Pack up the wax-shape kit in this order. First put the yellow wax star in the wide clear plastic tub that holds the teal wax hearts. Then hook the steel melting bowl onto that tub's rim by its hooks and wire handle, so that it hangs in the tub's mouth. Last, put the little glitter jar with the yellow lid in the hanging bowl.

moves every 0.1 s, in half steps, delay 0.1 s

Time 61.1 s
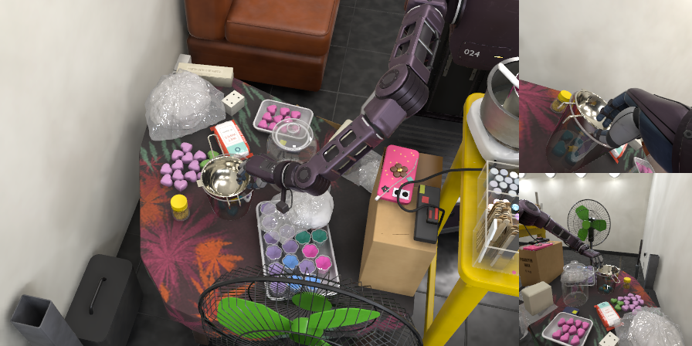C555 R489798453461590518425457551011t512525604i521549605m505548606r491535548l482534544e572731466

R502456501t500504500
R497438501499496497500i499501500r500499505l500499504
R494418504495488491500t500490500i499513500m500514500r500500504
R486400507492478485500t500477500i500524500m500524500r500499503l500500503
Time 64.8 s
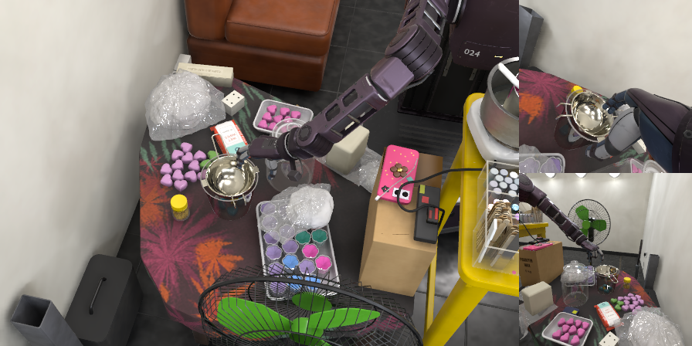C555 R494784455481598503408481534064t512501604i520577606m506577605r491533556l482532550e572703471

R494472499
hold
hold
hold
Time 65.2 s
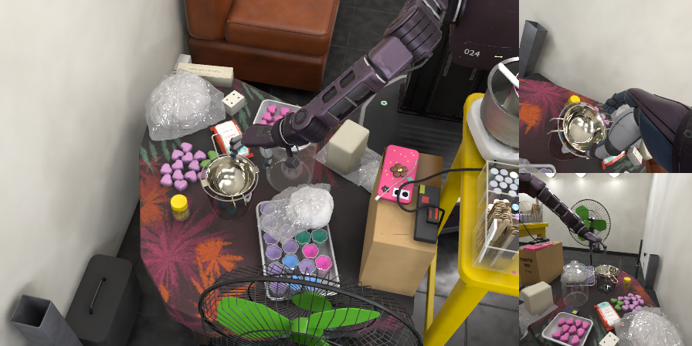C555 R492779455481598502407481531064t512501604i520577606m506577605r491533556l482532550e572701473

hold
R496498503499500502500
R487500509498502504500
R475500515497506505500
R466500521497508507500
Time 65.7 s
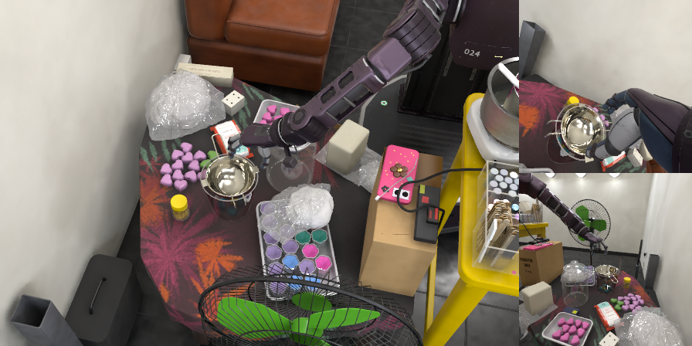C555 R490779456479598502408480532064t512501604i520577606m506577605r491533556l482532550e571702472

R453496529497510512500
R444494535495512515500e484534492
R435492540493512519500e482542491
R426488545494512522500e478546494
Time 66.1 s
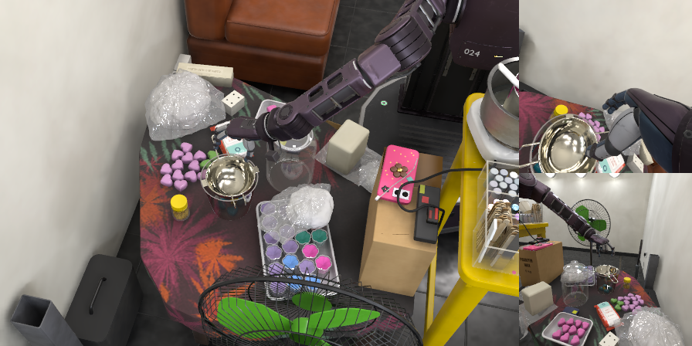C555 R478778462470595500413473540064t512501604i520577606m506577605r491533556l482532550e567708472

R419480550494512526500e473552496
R414470552494510531500e472556498
R410462551495506535500e471560502
R408450550496504538500e467566504
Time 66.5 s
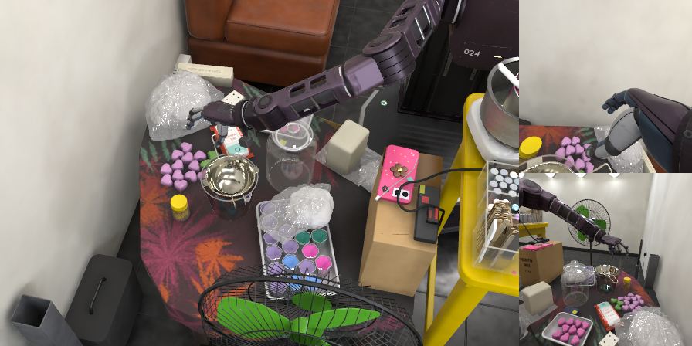C555 R461773473453588500422458547063t512501604i520577606m506577605r491533556l482532550e561718472

R411438544497500540500e468570507
R414422537497494545500
R420410524500488547500
R428396513501484549500
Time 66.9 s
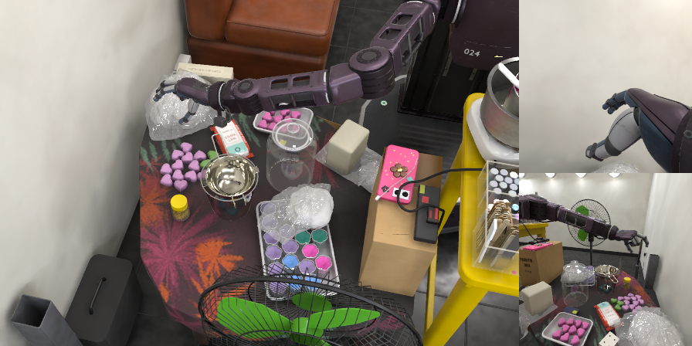C555 R442758480430571497436438545063t512501604i520577606m506577605r491533556l482532550e554730474

R441386499501480549500
R455378483504474548500
R468372469505470546500
R482370454507466545500
